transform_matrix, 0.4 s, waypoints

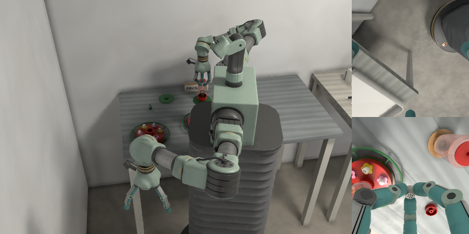R 166 -547 187, 0 -1 -100, -81 -58 1, 10, tips 0 -13 146, 11 6 146, -12 6 146. L 303 422 317, 0 0 -100, 0 -100 0, 142, tips 0 82 147, 71 -41 147, -71 -41 147. Base. Camera 95 1287 1352, 10 -79 -61, -99 -11 -2
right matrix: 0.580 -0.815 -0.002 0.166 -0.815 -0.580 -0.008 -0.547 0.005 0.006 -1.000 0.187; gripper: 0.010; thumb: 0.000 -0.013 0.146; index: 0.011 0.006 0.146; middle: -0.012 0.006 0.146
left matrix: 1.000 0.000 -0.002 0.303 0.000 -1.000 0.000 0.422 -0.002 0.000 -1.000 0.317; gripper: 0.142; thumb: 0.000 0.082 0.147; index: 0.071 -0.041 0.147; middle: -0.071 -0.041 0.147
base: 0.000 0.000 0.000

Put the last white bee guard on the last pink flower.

right matrix: 0.546 -0.838 0.006 0.238 -0.838 -0.546 0.000 -0.457 0.003 -0.005 -1.000 0.197; gripper: 0.000; thumb: 0.000 -0.007 0.143; index: 0.004 0.001 0.142; middle: -0.004 0.003 0.143
left matrix: 1.000 0.000 -0.001 0.303 0.000 -1.000 -0.002 0.421 -0.001 0.002 -1.000 0.317
